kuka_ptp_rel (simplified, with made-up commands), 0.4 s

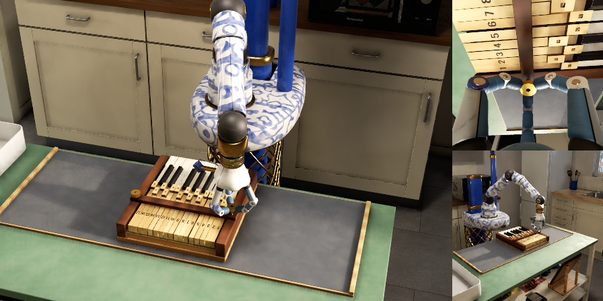R joints -13 42 4 87 -4 51 -127, 564 146 95, 0 0 -100, -83 56 0, 20, tips 0 -18 131, 16 9 132, -15 9 131. Torso joints 518. Base. Camera 1909 507 1197, -80 -23 -55, -27 96 1

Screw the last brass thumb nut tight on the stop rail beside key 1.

PTP_REL {A1 -0.01, A2 0.50, A3 0.01, A4 0.11, A5 -0.08, A6 -0.61, A7 0.07}
GRIP(5.5)
